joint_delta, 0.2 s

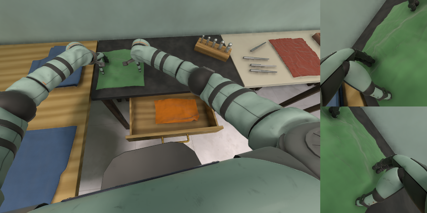R joints 67 10 -49 47 41 -66 65, 659 -18 793, 2 0 -100, 100 7 2, 71, tips 13 -3 104, 18 81 106, 3 81 105. L joints 65 33 -59 53 68 -49 34, 679 167 793, 1 -1 -100, -96 27 -1, 71, tips 13 3 104, 18 -81 106, 4 -81 105. Torso joints 240. Base. Camera 127 -14 1343, 41 -12 -91, -21 -98 3

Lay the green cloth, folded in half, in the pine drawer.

R502494497479496518492500t500500500i500500500m500500500 L500489499479500511486499t500500500i500500500m500500500 B500500500
